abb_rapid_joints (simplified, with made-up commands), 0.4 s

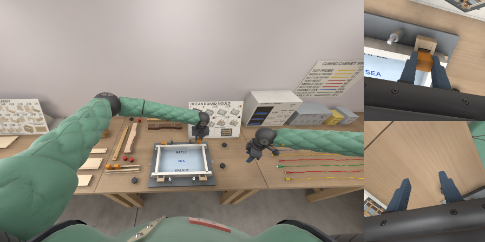R joints 89 76 -124 128 -115 63 -11, 502 -414 141, 0 0 -100, -93 36 0, 51. L joints 75 15 -106 97 72 -73 88, 654 -127 108, 0 0 -100, 2 -100 0, 25. Torso joints 931. Base. Head 0 46. Camera 145 -7 831, 69 0 -72, 0 -100 0
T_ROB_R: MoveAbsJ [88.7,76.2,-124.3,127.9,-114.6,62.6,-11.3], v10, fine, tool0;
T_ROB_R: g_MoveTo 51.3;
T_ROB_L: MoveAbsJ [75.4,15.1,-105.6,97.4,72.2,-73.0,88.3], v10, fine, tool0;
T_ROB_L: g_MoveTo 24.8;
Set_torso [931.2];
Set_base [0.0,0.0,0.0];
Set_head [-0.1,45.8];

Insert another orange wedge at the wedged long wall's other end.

T_ROB_R: MoveAbsJ [88.6,76.2,-124.3,127.8,-114.5,62.6,-11.3], v10, fine, tool0;
T_ROB_L: MoveAbsJ [73.9,14.8,-106.1,96.1,71.0,-72.1,88.1], v60, fine, tool0;
T_ROB_L: g_MoveTo 0.0;
Set_head [0.0,45.6];
